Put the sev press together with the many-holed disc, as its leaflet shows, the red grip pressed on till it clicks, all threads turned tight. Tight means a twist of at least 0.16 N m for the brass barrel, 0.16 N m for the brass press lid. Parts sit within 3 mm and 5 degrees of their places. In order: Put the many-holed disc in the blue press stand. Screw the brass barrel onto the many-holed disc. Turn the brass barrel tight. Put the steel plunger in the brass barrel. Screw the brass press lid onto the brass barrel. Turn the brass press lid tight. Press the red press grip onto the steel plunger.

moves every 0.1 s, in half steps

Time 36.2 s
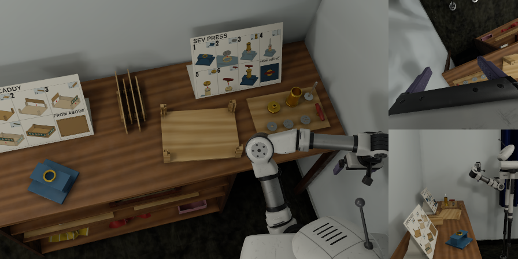C564 R651847384500600500400500497110e564813390

hold
B503502502
B511506507
B522511513
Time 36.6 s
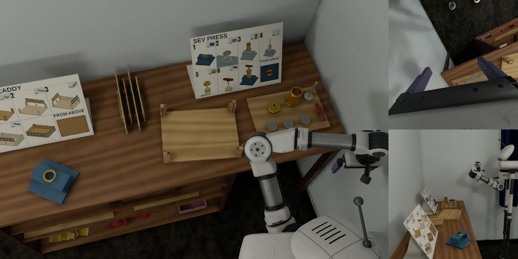C564 R648847386500600500400500496110e562813391

B534517520
B543523527
B551528532
B557532535
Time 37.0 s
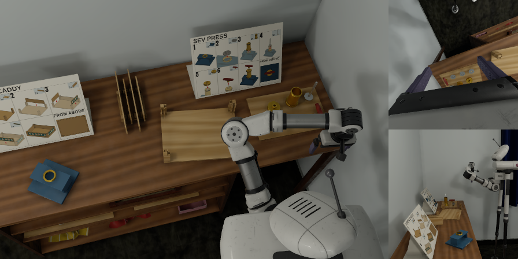C564 R628847407500600500401500488110e544813404

B561534537
B562534539
B560533538
B557532536
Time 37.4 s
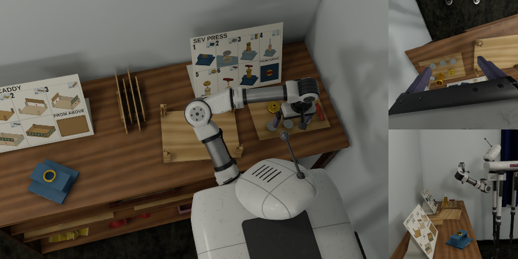C564 R597847434500600500403500478110e514814421

B552529533
B545525529
B536519523
B526513516
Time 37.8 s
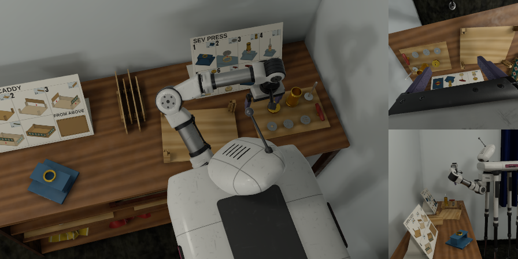C564 R573847451501600500405501470110e490814433

B514507509
hold
hold
hold
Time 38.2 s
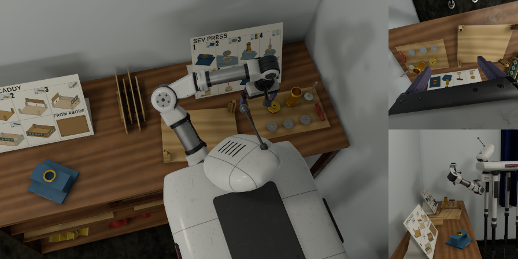C564 R570847452500600500405500469110e485814434

hold
hold
hold
hold
R500496500
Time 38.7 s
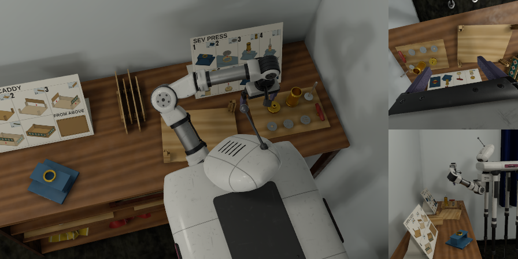C564 R570847452500600500405500469110e485813434

R500482500e500482500
R500464500e500464500
R500450500e500450500
R500448500e500450500
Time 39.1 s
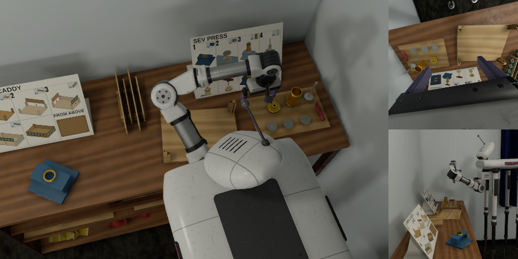C564 R570839452500600500405500469110e485808434

R500450500e500450500
R500460500e499456502
R500476500e499472502
R500492500
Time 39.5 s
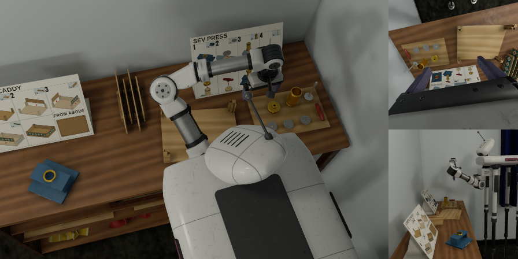C564 R570832452500600500405500469110e485799434

hold
hold
hold
hold
R506508502500500500460
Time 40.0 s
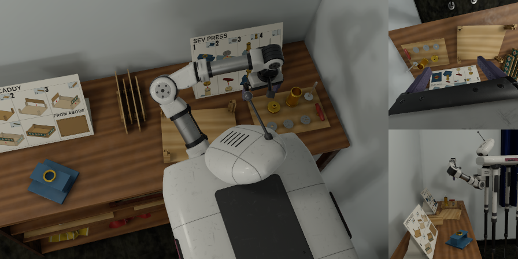C564 R570833452500600500405500469110e485799434

R512520505500500500460
R523538507500498500460
R535554511500496500500
R547574516500492500500
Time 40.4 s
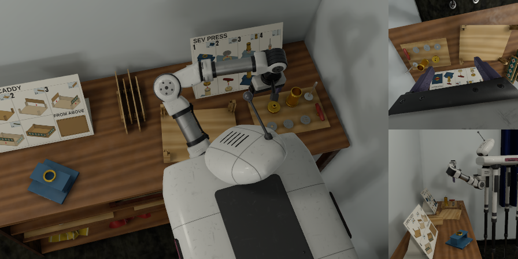C564 R575841454500600500405500467089e488801437

R555588518500488500466
R560594519500486500500e544552553
R561594520501484498500e550560555
R561594520501482498500
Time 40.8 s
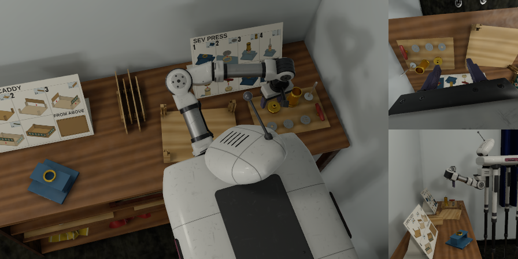C564 R587860458500600500409500458062e497809447

R561594520501482498500
R561594518500482500500
R561596520500482500500
R561596520501484498500
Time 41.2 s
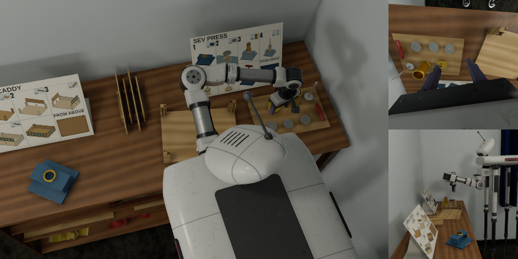C564 R599879462499600500415499447062e509816454

R561596520500484497500
R560594519500486497500
R559596521501488498500
R557594519501490498500
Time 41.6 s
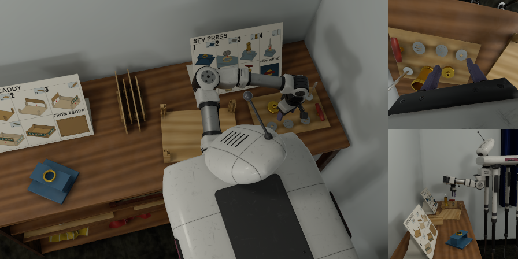C564 R611899466500600500420500440062e521825459

R553588518500492500500
R544574516
R535560511501498498500
R523542509
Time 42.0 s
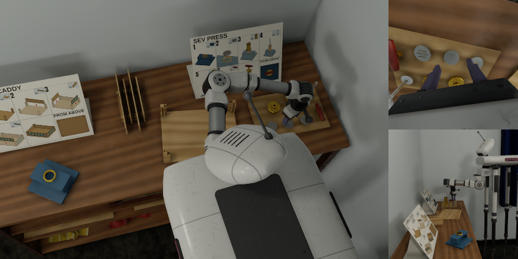C564 R619913468500600500422499438062e531834461

R515526504
R507512504
hold
hold
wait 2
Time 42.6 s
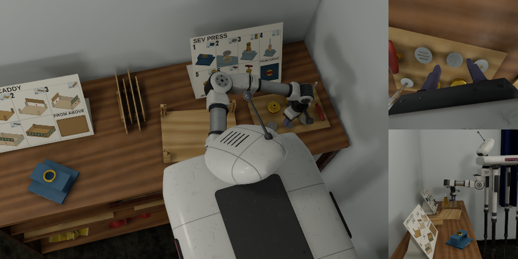C564 R621915469500600500422500438062e533836461

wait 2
R498506499
R494514498
R494528498
R496536499
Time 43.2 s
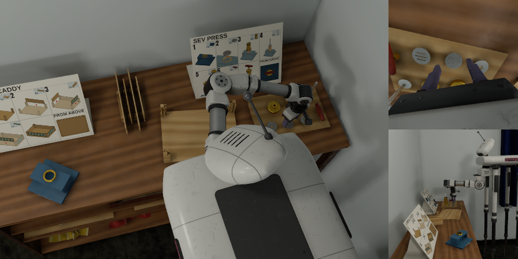C564 R620918469500600500422500438062e533838461

R500534500
R500522500
R500510500
hold
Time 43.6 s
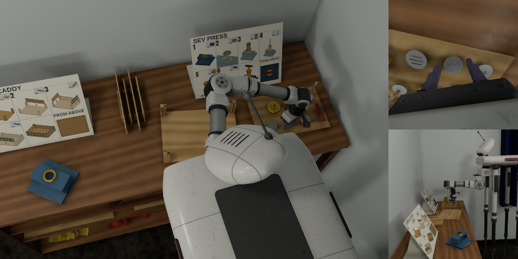C564 R620923469500600500422500438062e533840461

hold
R500500500500498500478
hold
R500500500500500500500
hold
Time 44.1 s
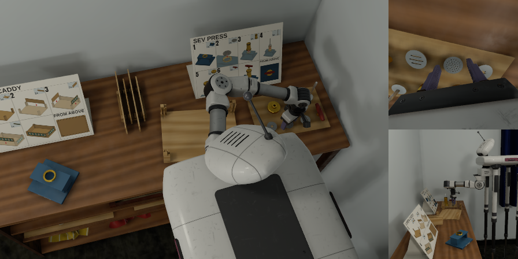C564 R620923469500600500422500437062e533840461

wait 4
R500500500500500500495
hold
hold
R500488500
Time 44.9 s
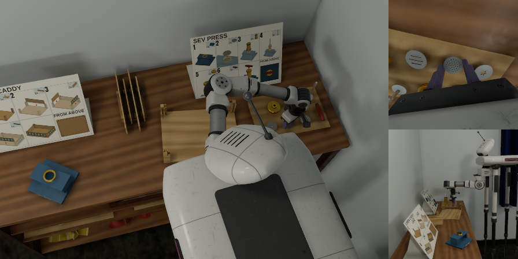C564 R620923469500600500422500437044e533840461

R496476502
R479456503500498500500
R454444505500494500500
R417438508500492500500
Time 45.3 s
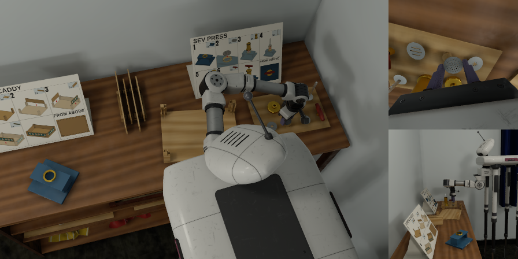C564 R614914469500600500424501435044e528836461

R387444512500488500500
R369454512499486502500
R365462511499486502500
R363468507499486502500
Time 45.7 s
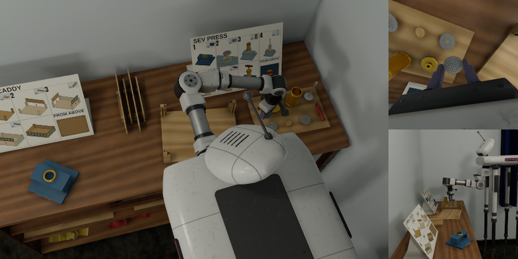C564 R588905472501600500430501429044e505828455

R361472506499486502500
R361478503499486502500
R361480500500486500500
R362484496500486500500
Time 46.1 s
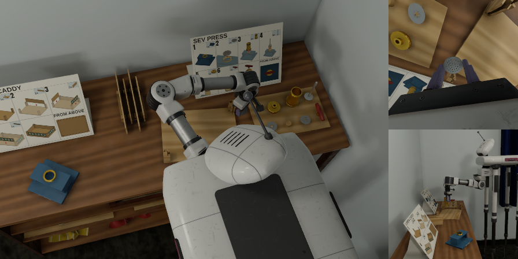C564 R560900472501600500437501422044e481823442

R363484494499484502500
R366486491499484502500
R367488490499486502500
R365490486500486500500
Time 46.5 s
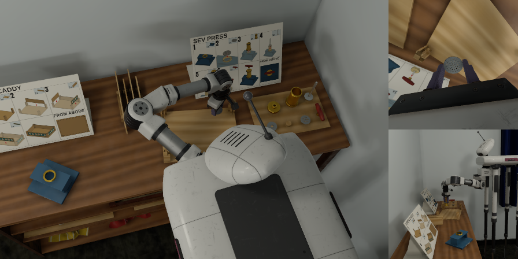C564 R537898470500600500444500417044e463821422

R367490484500486500500e437498389
R366490481502486501500e447502390
R368492480499486502500
R368494477499486502500
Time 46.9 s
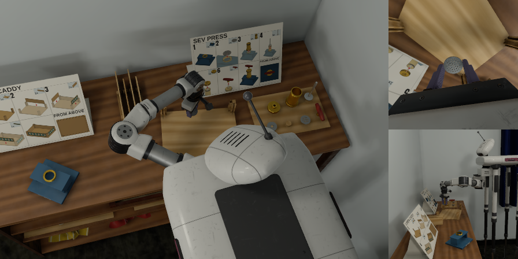C564 R506896466501600500454500411044e451821400

R369494473499486502500
R368494470502486501500
R371496467500486500500
R372498465500486500500
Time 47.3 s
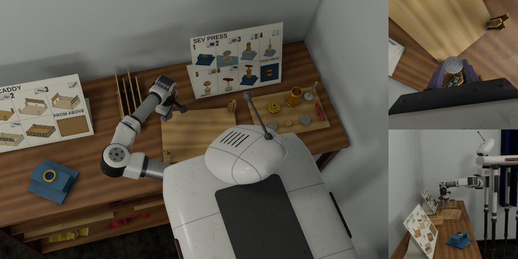C564 R480895460501600500462500407044e447821379

R372498463499486502500
R372498460499486502500
R374500457500486500500
R374500454500488500500
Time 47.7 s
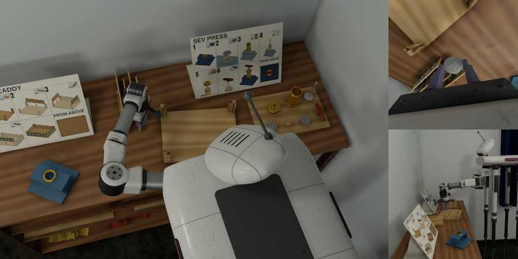C564 R455895451501600500472500404044e446822364

R374500451502488501500
R376500448500486503500
R376504445499486502500
R377504444500488500500
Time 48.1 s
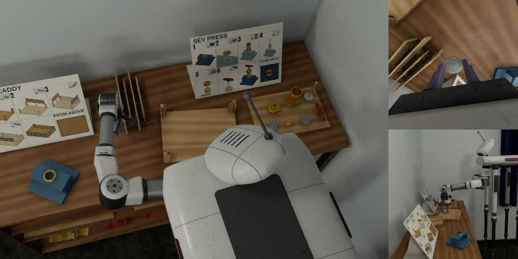C564 R430895440500600500480500402044e447824354

R377506441500488500500
R378506436502488501500
R378508434500488503500
R379508432499488502500
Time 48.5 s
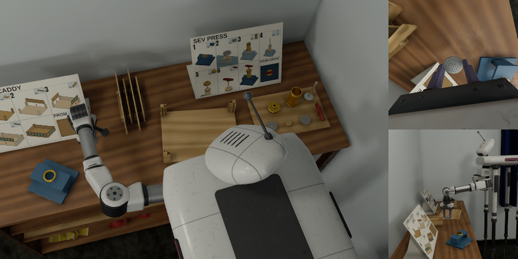C564 R405896427500600500488500401044e448827349

R381510431499488502500
R380514428500490500500
R383516425502490501500
R389516427500492503500
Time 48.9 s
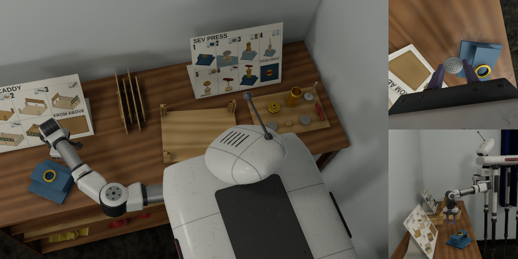C564 R385899414501600500495500400044e447831350

R398518429500492503500
R413520439
R431520452499496502500
R453514468499498502500
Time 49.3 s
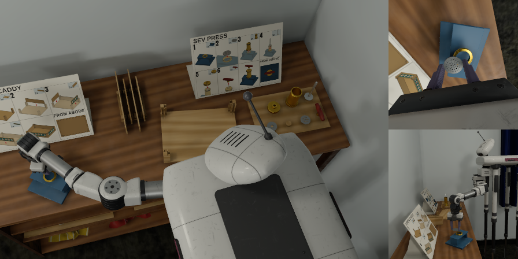C564 R366903400500600500499500400044e445837357

R471510481
hold
R496502499
hold
hold
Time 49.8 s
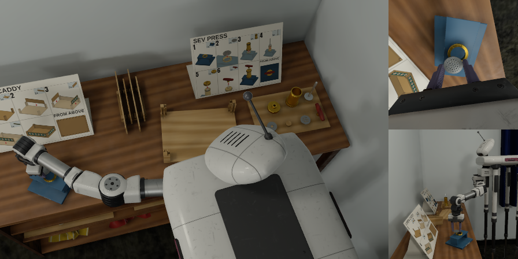C564 R363904398500600500499500400044e445838360

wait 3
R507500495
R514504486
R520510480
R520516480
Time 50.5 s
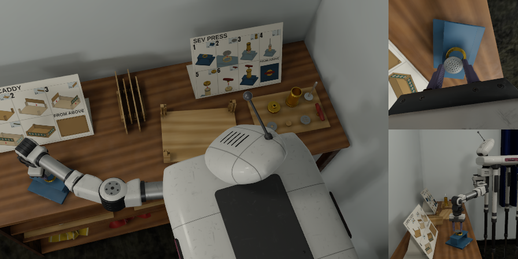C564 R365904396500600500499500400044e445838355

R513518488
R505516494
hold
R500504500
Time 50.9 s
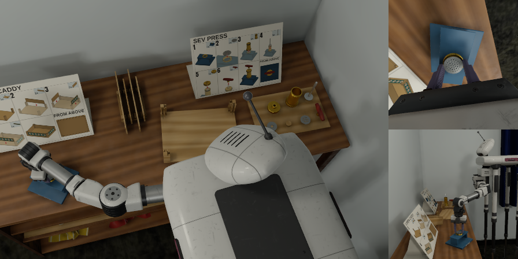C564 R367907394500600500499500400044e446839352

hold
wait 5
R501500498
hold
hold
